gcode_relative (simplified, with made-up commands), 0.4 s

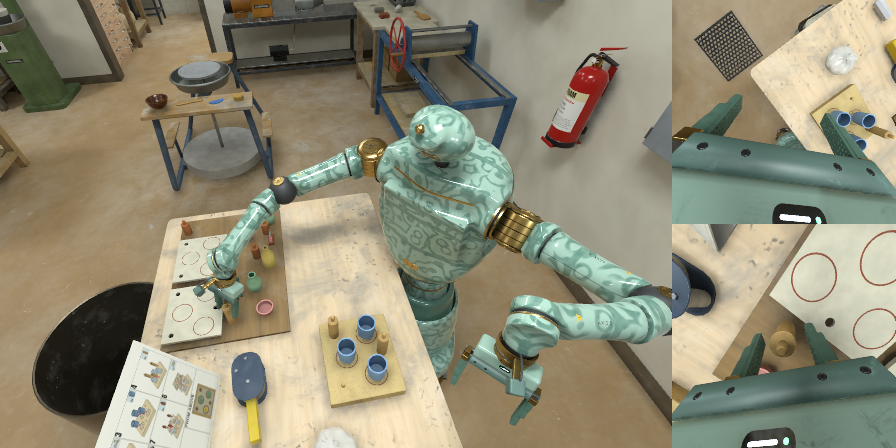R 674 -343 828, 26 7 -96, 23 -97 -1, 56. L 481 376 1085, 35 3 -94, 10 -100 1, 110. Base. Camera 844 344 1828, -49 -50 -72, -69 72 -3

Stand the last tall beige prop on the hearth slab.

T1 G91 G1 X0.4 Y0.2 Z-0.4 A0.0 B0.0 C0.0 S16.5
